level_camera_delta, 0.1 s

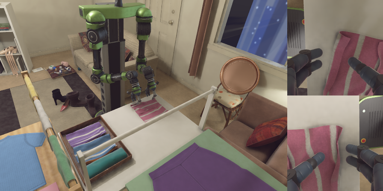R -19 958 1206, 0 100 0, -57 0 82, 36, tips 0 -27 145, 12 27 146, -12 27 146. L 108 958 1285, 0 100 0, 61 0 -79, 45, tips 0 32 145, 12 -30 147, -12 -30 146. Base. Camera 1004, 3 59 80, 100 -5 0

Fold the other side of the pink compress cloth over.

R498511508502500501494t500502499i500498500m500499500 L501511503501500500501t500500500i500500500m500499500 B500500500
